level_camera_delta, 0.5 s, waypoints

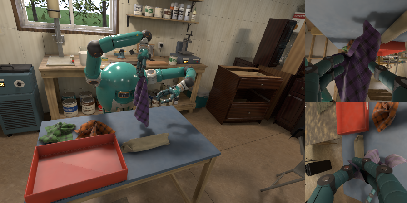R -35 314 934, -3 83 -55, -38 50 78, 0, tips 0 -4 146, 12 0 145, -12 6 148. L 109 501 1007, -80 47 -37, 42 0 -91, 45, tips 0 32 145, 12 -30 147, -12 -30 146. Base. Camera 689, 5 46 89, 99 -11 0

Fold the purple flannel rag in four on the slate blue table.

R500500500500500500500t500523486i500486492m500480489 L522500514500500500510t500505500i500494500m500494500 B500500500
